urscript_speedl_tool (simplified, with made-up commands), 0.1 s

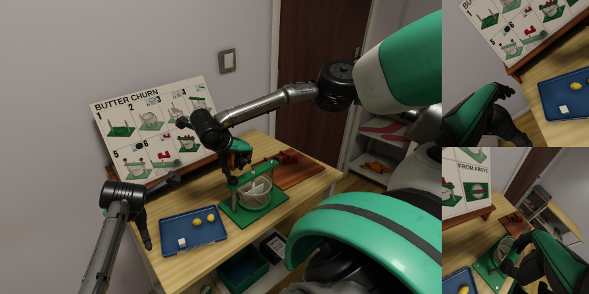R 2 429 570, 0 100 2, 64 -2 77, 32, tips 16 26 124, 23 73 126, 6 73 125, -10 40 61, -21 39 55. L -241 476 411, 0 100 0, 60 0 -80, 96, tips 15 12 123, 21 -106 124, 4 -106 125, -13 -107 122, -28 -104 102. Base. Camera 601, -4 52 85, 100 8 0

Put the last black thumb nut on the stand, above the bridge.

right: speedl(in_tool([0.000, 0.201, -0.024, 0.02, -0.02, -0.61]), a=5)
right: rq_move(122)
right: set_thumb([0.000, 0.000, 0.000])
right: set_index([0.000, 0.000, 0.000])
right: set_middle([0.000, 0.000, 0.000])
right: set_ring([0.001, 0.001, 0.015])
right: set_little([-0.004, -0.004, 0.015])
left: speedl(in_tool([0.000, 0.000, 0.000, 0.00, 0.00, 0.00]), a=5)
left: rq_move(0)
left: set_thumb([0.000, 0.000, 0.000])
left: set_index([0.000, 0.000, 0.000])
left: set_middle([0.000, 0.000, 0.000])
left: set_ring([0.000, 0.000, 0.000])
left: set_little([0.000, 0.000, 0.000])
set_base([0.000, 0.000, 0.00])
